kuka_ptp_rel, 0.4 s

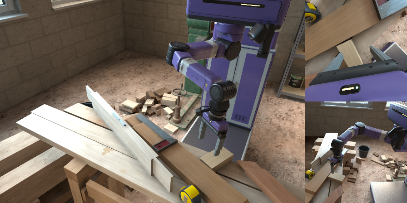R joints 29 98 -95 91 93 -86 -82, 873 111 92, 6 -5 -100, -60 -80 0, 100. Torso joints 271. Camera 1633 261 781, -73 -41 -54, -50 87 1

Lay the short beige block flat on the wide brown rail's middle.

PTP_REL {A1 -4.55, A2 -1.96, A3 1.60, A4 -4.68, A5 1.90, A6 -1.59, A7 -10.60}
